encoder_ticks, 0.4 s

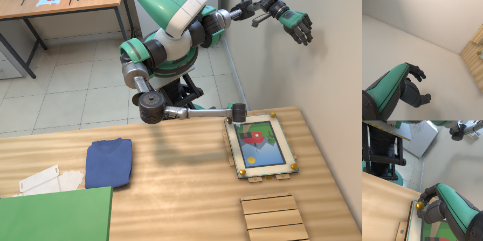R joints 110 19 -100 78 -48 77 97, 487 33 39, -1 -1 -100, -70 72 -1, 15, tips 14 32 124, 24 64 125, 6 61 124, -10 42 56, -22 41 51. L joints 150 105 -98 135 67 -51 6, 506 366 329, 72 24 -65, -68 42 -60, 43, tips 15 -18 125, 24 -76 125, 6 -76 125, -10 -41 66, -21 -39 60. Torso joints 133. Base. Camera 877 -461 922, -49 28 -82, 58 82 -6
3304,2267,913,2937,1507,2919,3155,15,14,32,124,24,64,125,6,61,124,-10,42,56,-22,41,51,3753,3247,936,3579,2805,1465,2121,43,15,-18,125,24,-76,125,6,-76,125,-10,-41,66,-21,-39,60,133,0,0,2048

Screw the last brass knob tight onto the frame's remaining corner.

3461,2404,743,3229,1358,2486,3779,0,18,53,117,22,54,122,5,53,120,-10,43,56,-21,41,52,3750,3251,933,3580,2802,1468,2120,43,15,-17,125,24,-76,125,6,-76,125,-10,-41,66,-21,-39,60,135,0,0,2048
